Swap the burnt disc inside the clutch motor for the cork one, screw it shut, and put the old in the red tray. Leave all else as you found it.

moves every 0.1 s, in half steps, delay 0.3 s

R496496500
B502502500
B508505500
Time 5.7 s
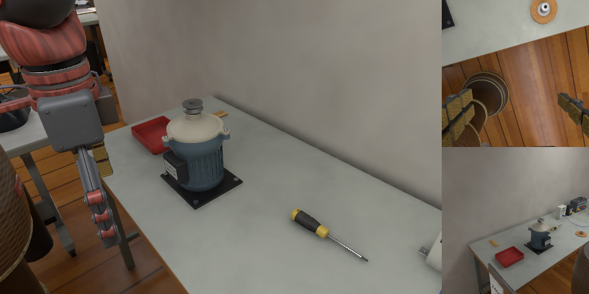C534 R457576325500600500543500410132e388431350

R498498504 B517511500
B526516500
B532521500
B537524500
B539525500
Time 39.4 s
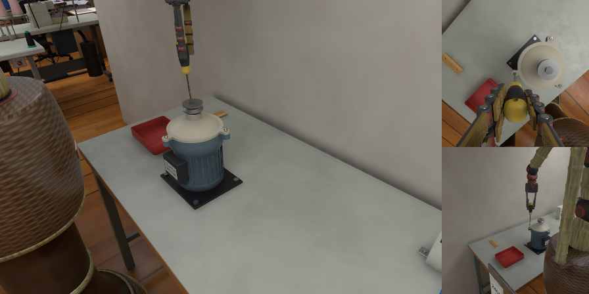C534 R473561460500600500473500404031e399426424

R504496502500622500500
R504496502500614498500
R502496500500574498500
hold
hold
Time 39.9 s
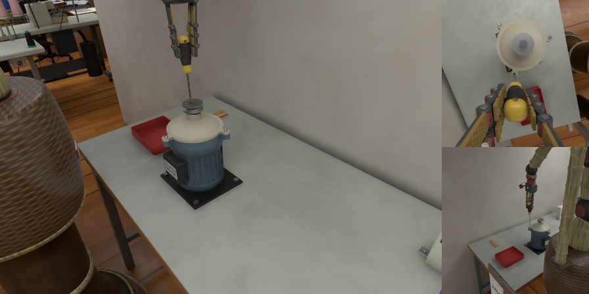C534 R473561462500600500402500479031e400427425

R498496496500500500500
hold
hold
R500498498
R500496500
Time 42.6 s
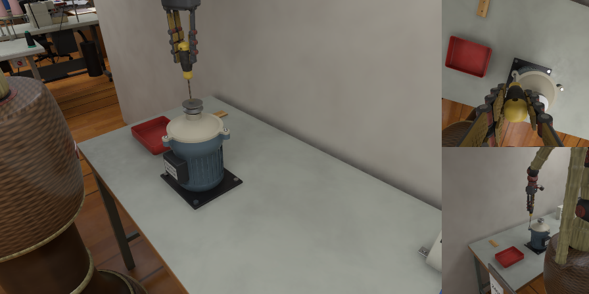C534 R474565459500600500594500467031e402428425

R504502500500378500500
R502502500502378500500
R500502500502378498500
R498502500502378498500
R498502502502378498500
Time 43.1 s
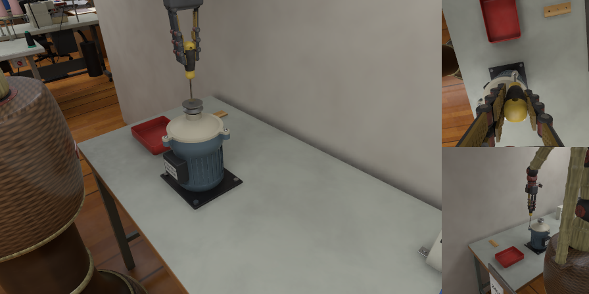C534 R475565460499600500574501567031e403428425

R498500502500388500500
R498490500500440500500
R500482496500504500500
R499476492500564500500
R497478490500600500500
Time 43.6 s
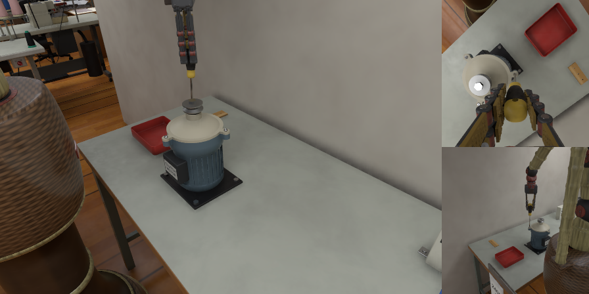C534 R476564461500600500491500600031e403428426

R495486490500616500500
R495494490500620500500
R495498492500622500500
R495498492498622500500
R494496494498620500500
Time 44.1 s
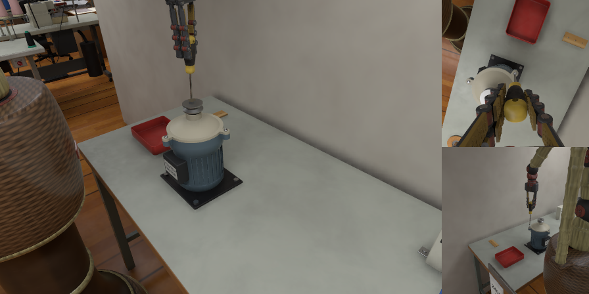C534 R475561460500600500567500574031e400427424

R492496495500620500500
R492496497500622498500
R492496497500622500500
R492496501500620500500
R494496500500620500500
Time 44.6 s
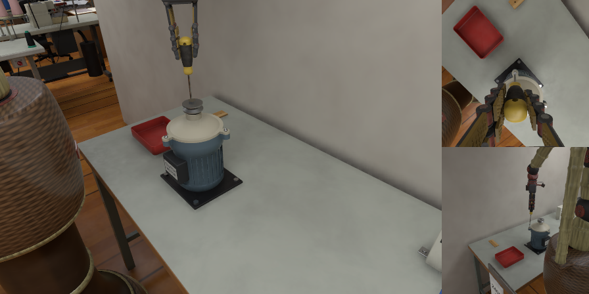C534 R474561459500600500597500477031e399426423

R494496502500622500500
R494498502500622500500
R496498502500622500500
R496496502500622500500
R498496504500622500500
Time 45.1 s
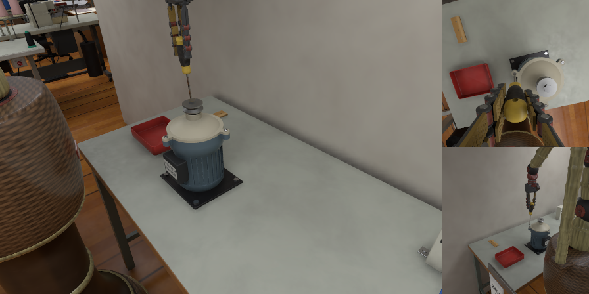C534 R473561460500600500526500403031e398426424

R500496504500622500500
R502496502502622500500
R504496502502620500500
R504496502500620500500
R504496500498614500500
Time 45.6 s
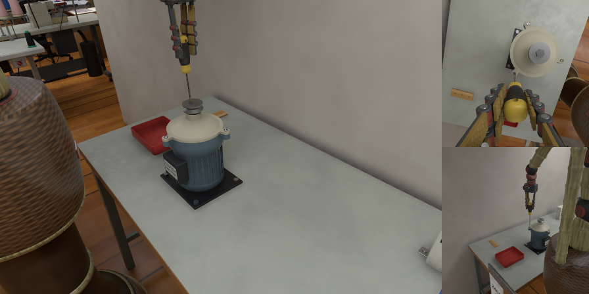C534 R473561462500600500427500432031e399426425

R504496500500574498500
R500496498500530498500
hold
hold
R498512496500486500500
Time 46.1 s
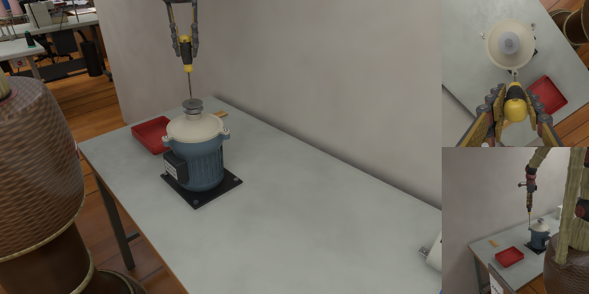C534 R474561462500600500400500501031e400427425

R498526496500466500500
R496524494500430500500
R496506494502400500500
R493500491502382500500
R495500490500378500500
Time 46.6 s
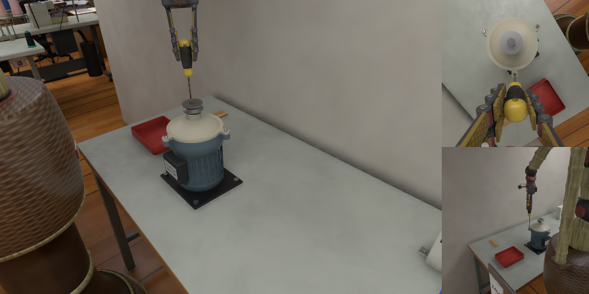C534 R473564462500600500401500485031e401428426

R497500490500378500500
R499500492500378500500
R499500492500378500500
R499500492500378500500
R501500492500378500500
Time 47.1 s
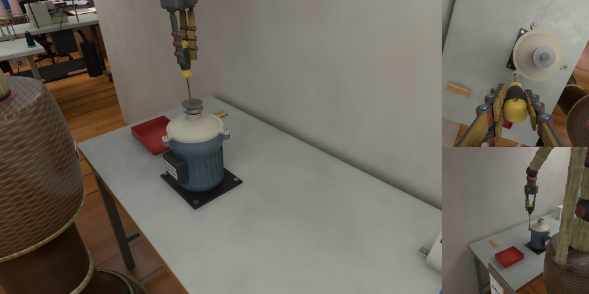C534 R473565461500600500473500404031e401427425

R501500492500378500500
R503500492500378500500
R504500494500378500500
R504500496500378500500
R504500498500378500500
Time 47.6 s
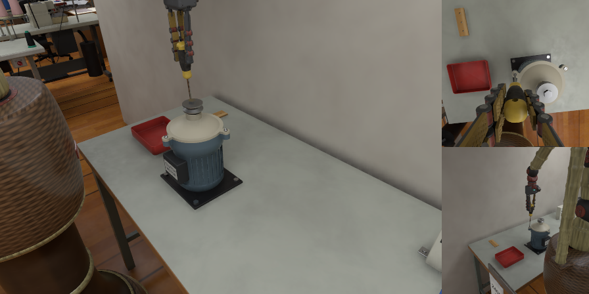C534 R473564460500600500572500431031e401428425

R504500498502378500500
R504500498502378500500
R502500500502378500500
R502500502502378498500
R500500502502378498500
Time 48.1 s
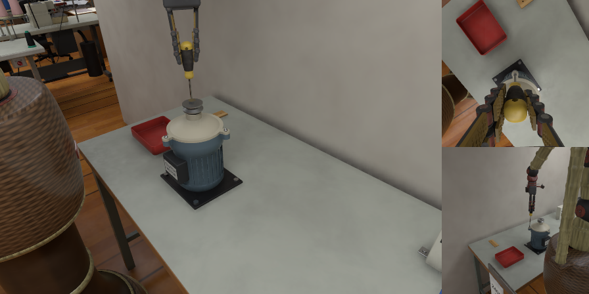C534 R475564459500600500595500531031e402428425

R500500502502378498500
R500500502502378500500
R500498504500388500500
R498490500500442498500
R498480496502504498500
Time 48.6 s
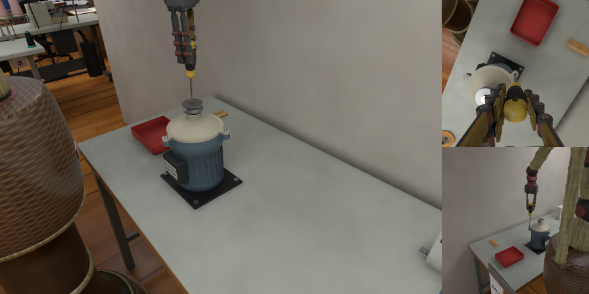C534 R475564461500600500518500598031e403428425

R499474492502564498500
R497478490500600500500
R497488490500616502500
R497494492500620500500
R497498492500622500500
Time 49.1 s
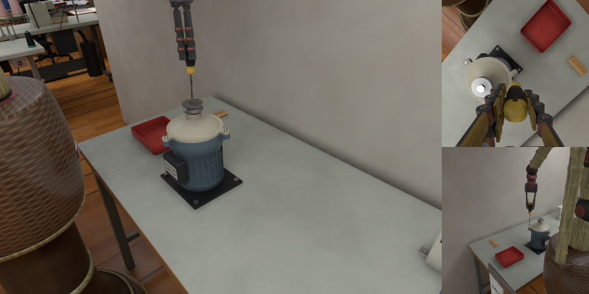C534 R475561460501600500530500595031e400427424

R493498493498622500500
R491496493500620500500
R492496495500620500500
R492496497500622500500
R492496499500622500500
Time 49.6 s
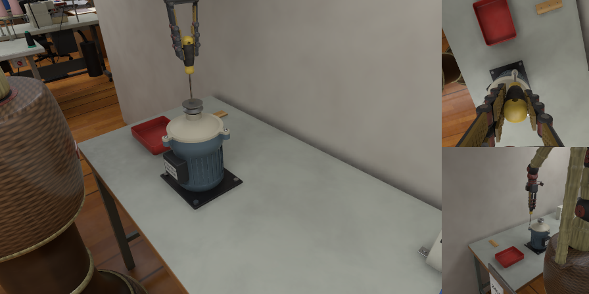C534 R474561459500600500598500520031e400426424

R494496500500622500500
R494496500500622500500
R494498500500622500500
R494496502500620500500
R494496502500620500500
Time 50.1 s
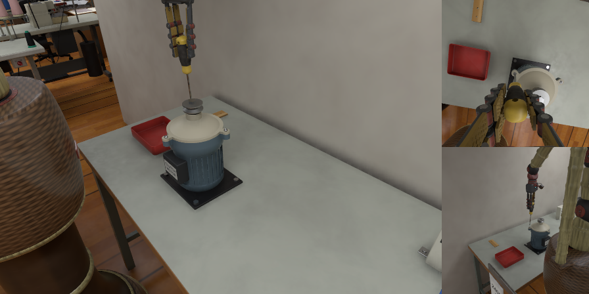C534 R473561459500600500563500423031e399426424

R496496502500622500500
R498498504500622500500
R500496504502622500500
R502496504502622500500
R504496502500622500500
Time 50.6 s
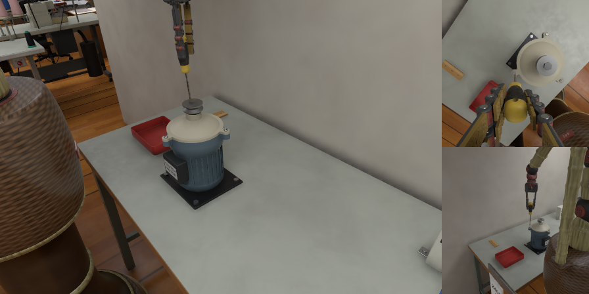C534 R472561461500600500462500407031e398426424

R504496500500620500500
R506496500500612498500
R502496500500574498500
R500496498500530500500
hold
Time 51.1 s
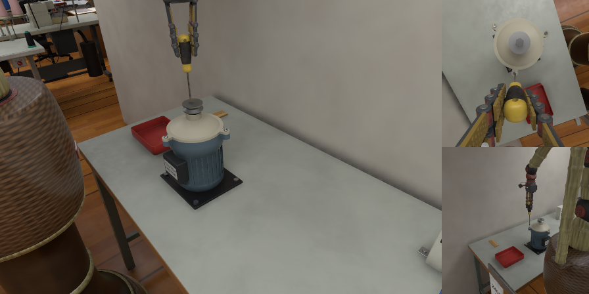C534 R473561462500600500401500487031e399426425

R500496496500500500500
hold
hold
R498514496500486500500
R496526494500466500500
R496522494500430500500
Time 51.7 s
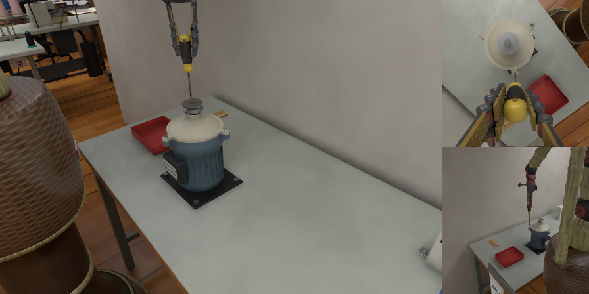C534 R474561462500600500400500501031e399427425

R496504494502400500500
R495500492502382500500
R495500492502378500500
R497500492500378500500
R499500492500378500500
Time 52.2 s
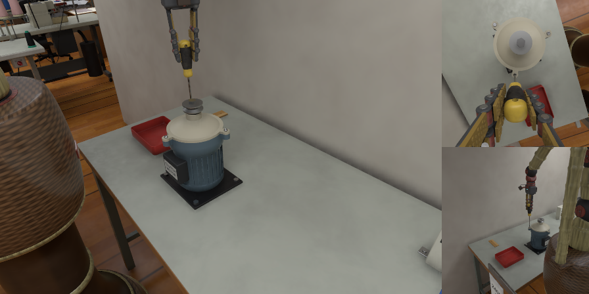C534 R473564462500600500414500448031e401428425

R499500492500378500500
R499500492500378500500
R502500494500378500500
R502500494502378500500
R504500494502380500500
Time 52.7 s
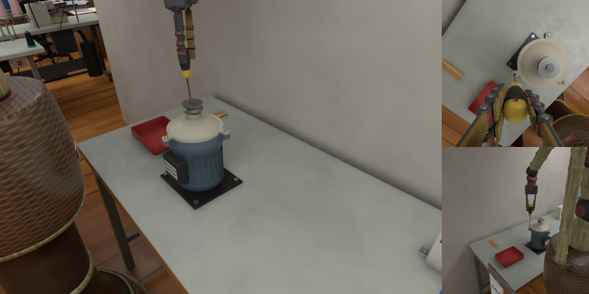C534 R473564460500600500505500400031e401427425

R502500496502380500500
R502500496500378500500
R502500498500378500500
R502500498502378500500
R502500498502378500500
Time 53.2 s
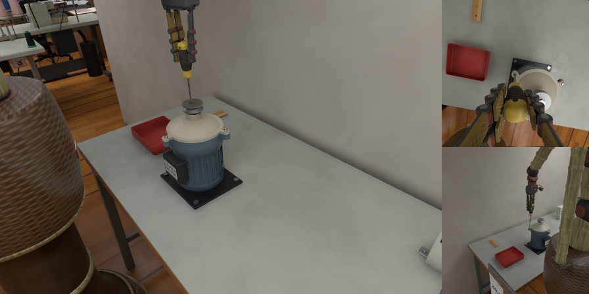C534 R474564459500600500585500447031e401428425

R502500500500378500500
R502500500500378500500
R502500502500378500500
R500500500500378500500
R500500502500378500500
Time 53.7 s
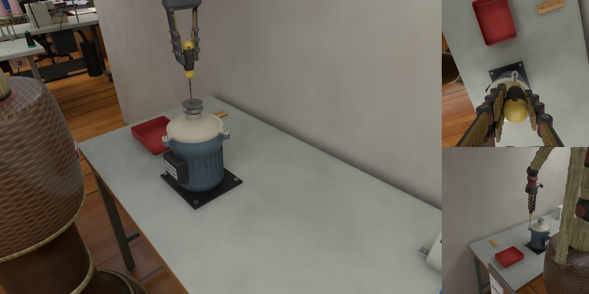C534 R475564460500600500581500559031e402428425

R498500500502386500500
R498500500502426500500
R498500498502470500500
hold
hold
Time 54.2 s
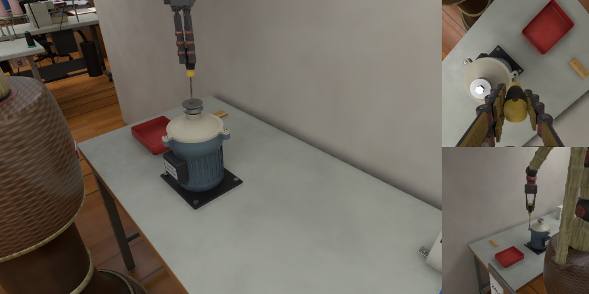C534 R475564461500600500491500600031e402428426

R498486496500516500500
R493474493500538498500
R485470487500568498500
R472478480500594500500
R468482476500608500500
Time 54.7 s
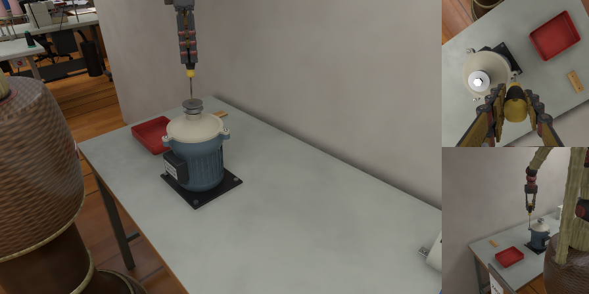C534 R475563461500600500492500600031e401427425

R470484476500612502500
R472486478500612502500
R472488478500614500500
R474490476498614500500
R476490472500612500500
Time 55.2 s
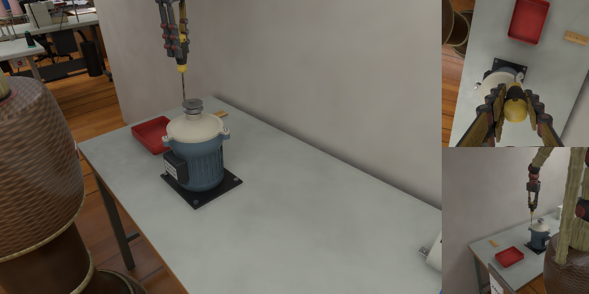C534 R469559457500600500571500571031e394424421

R480494470500612500500
R483496467500612500500
R485496465500612502500
R485496465500612502500
R485496467498614500500
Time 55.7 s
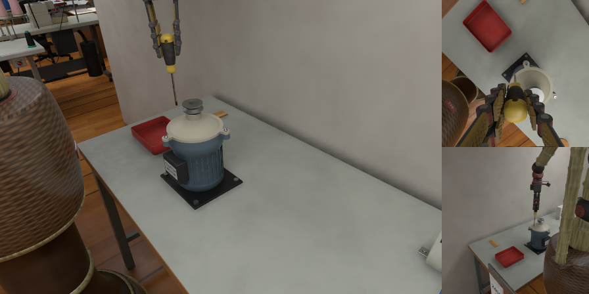C534 R463557450501600500598499478031e388421417

R485498467498614500500
R483498467498612500500
R485496467500612500500
R487496467500612500500
R489498469500612500500
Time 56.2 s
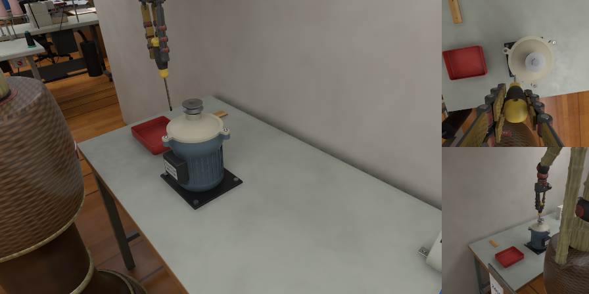C534 R459557442500600500534500406031e384420414

R496498472500614500500
R500500474498614500500
R504500476498612500500
R504500476500612500500
R504500478500612500500
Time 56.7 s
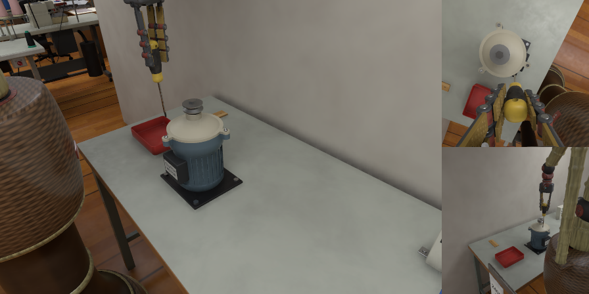C534 R457557436500600500448500415031e382419411

R504500476500612500500
R506500475498614498500
R506498477498614498500
R504500478498612500500
R504500478500606500500
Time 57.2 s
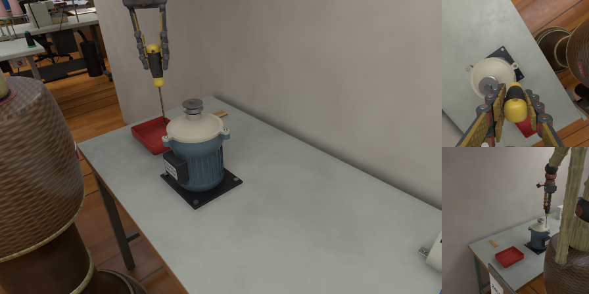C534 R459558429500600500400500508031e383420410

R503506482500584500500
R501510488500556498500
R500508494500528498500
R498500498500510500500
R498496498500502500500
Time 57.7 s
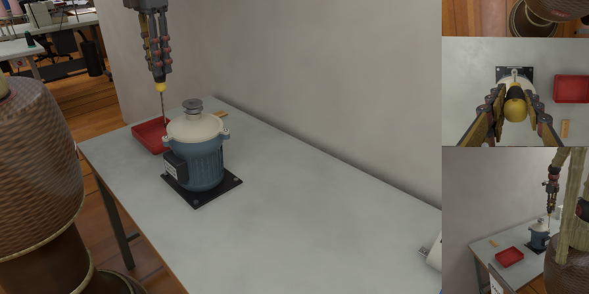C534 R460559425500600500438500579031e384420409

R498496498
R498498498
R496506498
R494514498
R494522498
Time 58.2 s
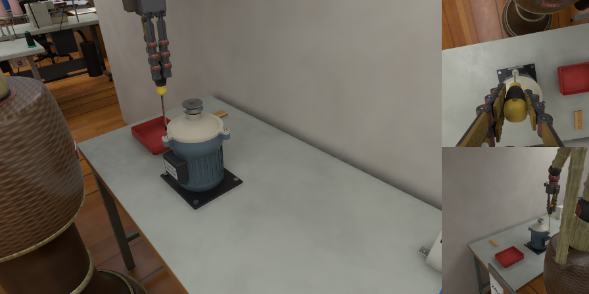C534 R461561424500600500449500586031e385420409

R496524498500494500500
R496516498500456500500
R496504500500414500500
R492502501500392500500
R492502499500386500500
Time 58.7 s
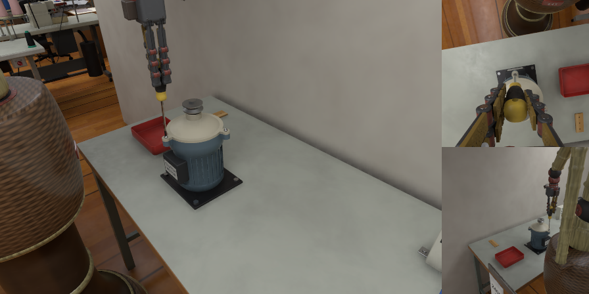C534 R460566424500600500445500584031e388422410

R492502497500386500500
R494502496500386500500
R494502496500386500500
R494502494500384500500
R496502494500384500500
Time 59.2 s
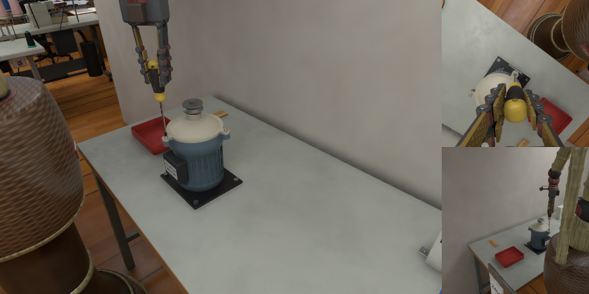C534 R459566424500600500400500505031e387422410

R495502492500386500500
R497502492500386500500
R497502492500386500500
R498502494500386500500
R500502494500386498500
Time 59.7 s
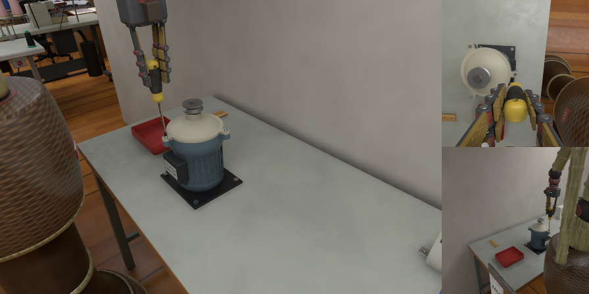C534 R458565423500600500443500418031e386421409

R500502494500384498500
R502502494500384498500
R502502494500386500500
R504502494500386500500
R504502496500386500500
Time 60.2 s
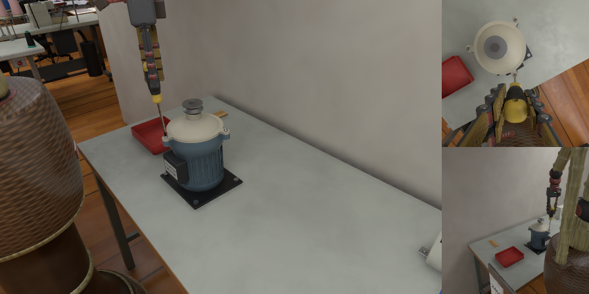C534 R458565422500600500539500408031e386421409

R502502498500386498500
R502502498500386498500
R502502498500384498500
R504502500500384500500
R502502502500386500500
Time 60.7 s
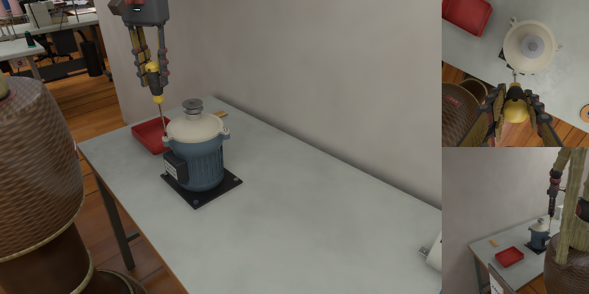C534 R459565422500600500598500483031e387422409

R502502502500386500500
R500502502502386498500
R498502502502386498500
R496502502502392498500
R498502502500430500500
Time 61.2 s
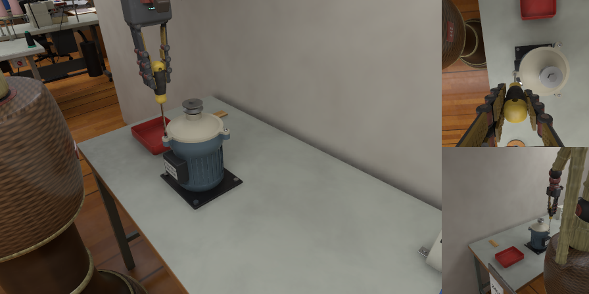C534 R460565422499600500567501574031e388422409

R498502500500470500500
hold
hold
R498492496502516498500
R498482494500536500500
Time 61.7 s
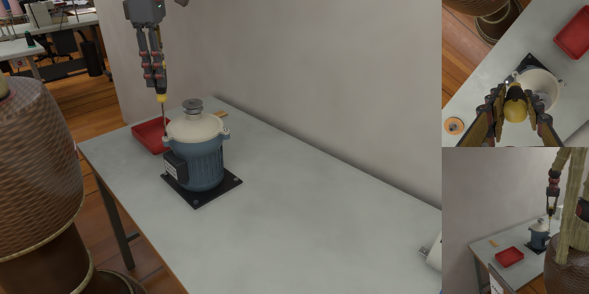C534 R461565423500600499513501599031e388422410

R498476494500570500500
R498480494500600500500
R496490494500616500500
R496494494500620500500
R494496494500620500500
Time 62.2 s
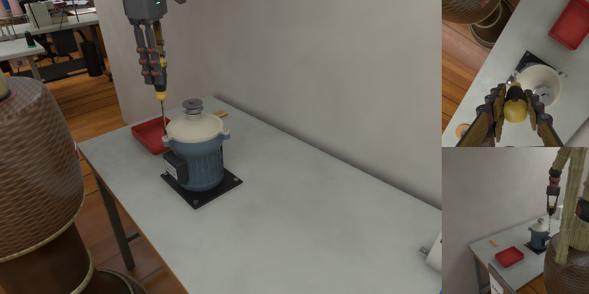C534 R460563423500600500545500589031e386421409

R494496494498622500500
R492496497498622500500
R492496499500622500500
R492496501500620500500
R492498501500620500500
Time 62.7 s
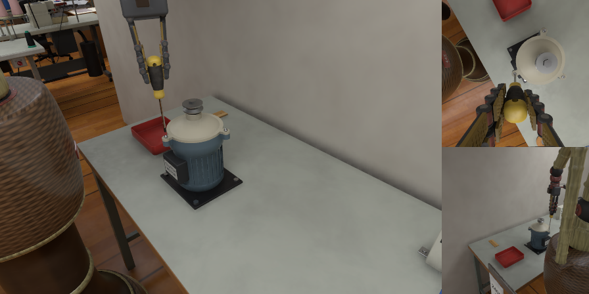C534 R459562421500600500600500503031e385420409

R492498503500622500500
R494498502500622500500
R494496502500622500500
R496496504500622500500
R498496506500622500500
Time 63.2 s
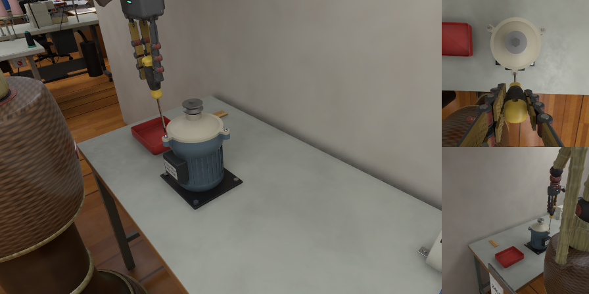C534 R458562422500600500550500414031e383420409

R498498506500620500500
R500498504500620500500
R500498502500622500500
R502496502500622500500
R504496502500622498500
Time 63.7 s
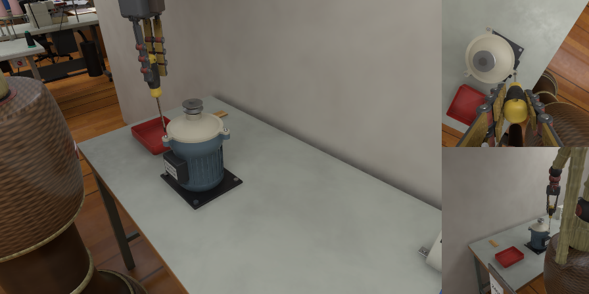C534 R458562424500600500448500414031e384420409

R504496502500622498500
R504496500500614500500
R502496498500574500500
hold
hold
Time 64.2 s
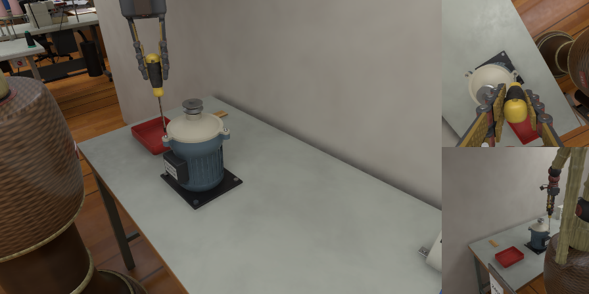C534 R459562425500600500400500505031e385420409

hold
R498496500500500500500
R498500500500498500500
R498512498500486500500
R496526498500468500500
R494520498500432500500
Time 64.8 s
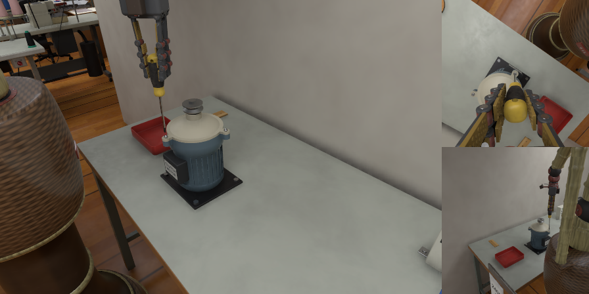C534 R459562425500600500404500527031e385421409

R492506497502400500500
R492502495502382500500
R493502493500378500500
R496502494500378500500
R495502492500378500500
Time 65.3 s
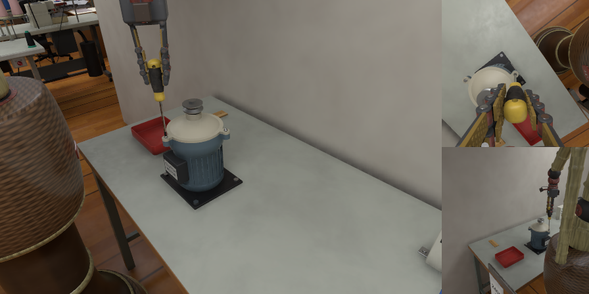C534 R458565424500600500404500473031e386421410

R497502492500378500500
R497502492500378498500
R500502494500378498500
R500502494500378498500
R502502494500378498500
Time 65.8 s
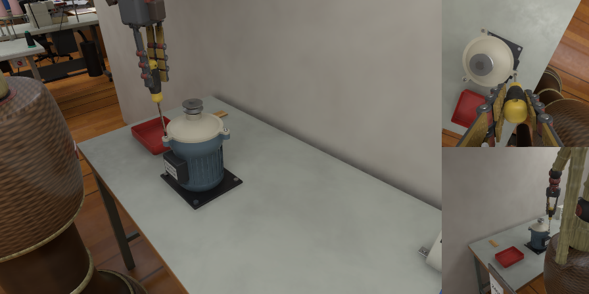C534 R458565423500600500478500402031e386421409

R502502494500378498500
R504502496500378498500
R504502496500378498500
R504502498500378498500
R504502498500378498500
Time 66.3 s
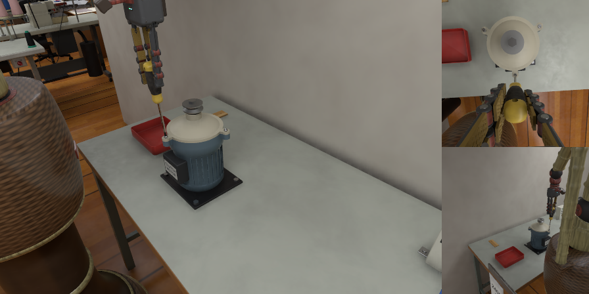C534 R458565422500600500576500435031e387421409

R504502500500378498500
R502502500502378498500
R502502502502378498500
R502502502502378498500
R500502504502378498500
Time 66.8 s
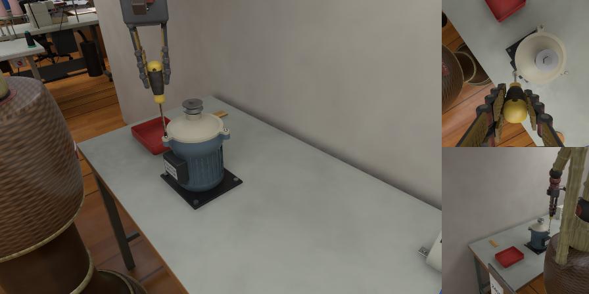C534 R460565422499600500597501525031e388422409

R500500504502388498500
R498492502502440498500
R498482498502504498500
R496476496500564498500
R493478493500600500500
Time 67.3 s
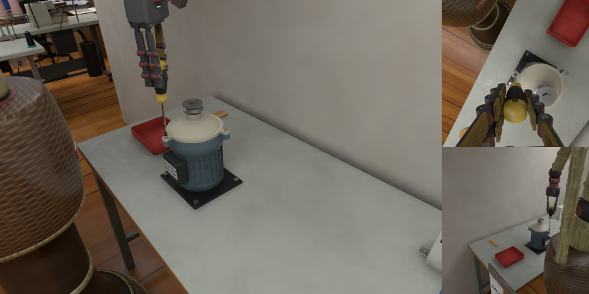C534 R461565423500600500519500598031e388422410

R493488492500616500500
R496494494500620500500
R496498494500622500500
R494496496500622500500
R492496497500622500500
